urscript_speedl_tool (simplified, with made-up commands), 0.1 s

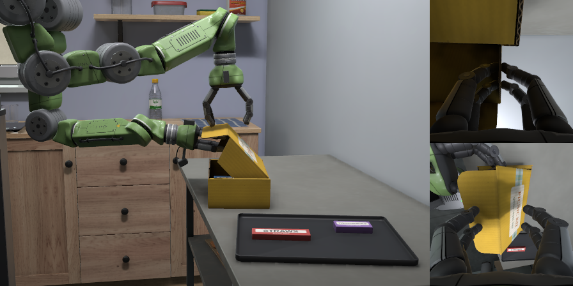R 39 196 1449, 7 100 -2, 100 -7 0, 76, tips 18 -46 147, 18 46 147, -18 46 147, -18 -46 146. L 40 271 1534, 99 13 0, 0 0 100, 0, tips 18 4 147, 18 -9 147, -18 -8 146, -18 5 144. Base. Camera 402, 0 18 98, 100 0 0

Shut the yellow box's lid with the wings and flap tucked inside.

right: speedl(in_tool([0.000, 0.000, 0.000, 0.00, 0.00, 0.00]), a=5)
right: rq_move(101)
right: set_thumb([0.000, 0.000, 0.000])
right: set_index([0.000, 0.000, 0.000])
right: set_middle([0.000, 0.000, 0.000])
right: set_ring([0.000, 0.000, 0.000])
left: speedl(in_tool([0.000, 0.000, 0.000, 0.00, 0.00, 0.00]), a=5)
left: rq_move(255)
left: set_thumb([0.000, 0.000, 0.000])
left: set_index([0.000, 0.000, 0.000])
left: set_middle([0.000, 0.000, 0.000])
left: set_ring([0.000, 0.013, 0.008])
set_base([0.000, 0.000, 0.00])
